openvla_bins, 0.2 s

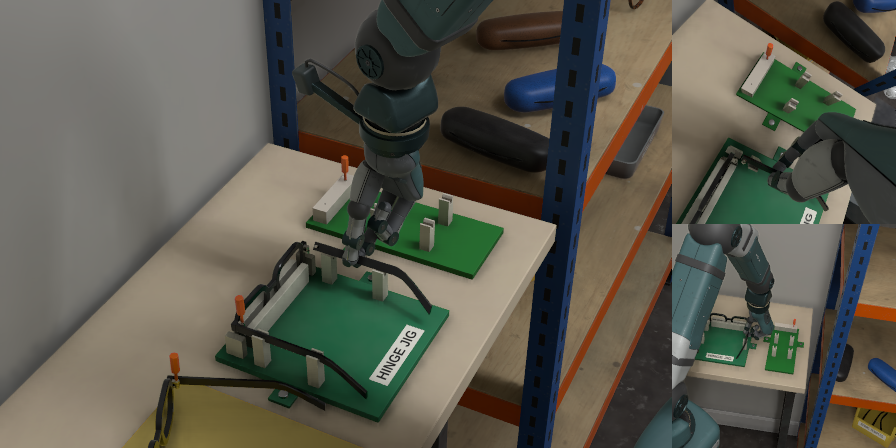R 20 31 1133, -41 90 17, 54 8 84, 0, tips 16 41 123, 17 55 125, 6 45 63. Camera 775, -3 -79 -62

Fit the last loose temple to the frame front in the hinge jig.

128 128 128 128 128 128 0 127 123 129 128 133 129 128 128 128
